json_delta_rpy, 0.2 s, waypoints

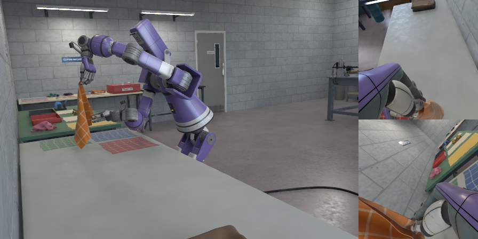R 531 -41 991, 99 -6 -9, -6 -100 0, 0, tips 15 41 125, 22 51 126, 6 49 126, -13 47 122. L 579 -6 1194, 37 -25 -90, 30 -88 37, 0, tips 15 -47 123, 21 -53 127, 3 -45 124, -13 -47 122. Base. Camera 908 1641 1257, -48 -86 -18, -87 49 -5

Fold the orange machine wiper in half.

{"right": {"thumb": {"thumb_x": 4.3, "thumb_y": 37.3, "thumb_z": -20.5}, "index": {"index_x": -2.9, "index_y": -22.9, "index_z": -11.0}, "middle": {"middle_x": -1.1, "middle_y": -11.5, "middle_z": -6.8}, "ring": {"ring_x": 0.0, "ring_y": -0.1, "ring_z": 0.0}}, "left": {"position": {"x": 0.0, "y": 0.0, "z": 0.1}, "thumb": {"thumb_x": 4.9, "thumb_y": -28.9, "thumb_z": -16.4}, "index": {"index_x": -2.4, "index_y": 24.9, "index_z": -11.8}, "middle": {"middle_x": 2.5, "middle_y": 8.7, "middle_z": -5.3}}, "base": {"forward": 0.0, "left": 0.1, "turn_left": 0.0}}
